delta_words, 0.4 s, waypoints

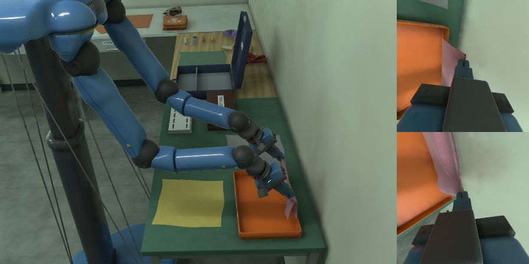R 261 920 974, 70 71 0, 71 -70 0, 2. L 263 919 1175, 70 71 -1, 71 -70 -1, 3. Base. Camera 1070, -3 56 83, 100 5 0

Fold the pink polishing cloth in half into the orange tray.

R right 2 down 16 tipright 1 open 1 L right 1 down 17 away 2 tipright 1 open 1 B500500500
